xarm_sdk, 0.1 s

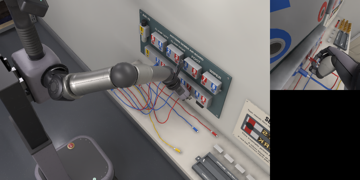R 552 -354 142, 46 32 -83, 6 -94 -33, 0, tips 14 31 90, 15 49 92, 5 38 53, -8 36 47. Base. Camera -143 -952 1269, 36 52 -77, 80 -60 -4
arm.set_servo_cartesian([551.6, -354.4, 141.6, -158.1, -26.6, -6.8])
arm.set_gripper_position(0)
arm.move_thumb(14.2, 31.5, 89.9)
arm.move_index(15.1, 48.6, 92.4)
arm.move_middle(5.2, 37.5, 52.8)
arm.move_ring(-8.3, 36.1, 46.9)
base.move(0.0, 0.0, 0.0)

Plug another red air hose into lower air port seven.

arm.set_servo_cartesian([560.6, -351.8, 150.5, -145.4, -25.9, -12.9])
arm.set_gripper_position(5)
arm.move_thumb(20.9, 57.3, 68.6)
arm.move_index(23.3, 22.0, 67.7)
arm.move_middle(5.2, 37.5, 52.9)
arm.move_ring(-8.3, 36.0, 47.0)
base.move(0.1, 0.0, 0.0)
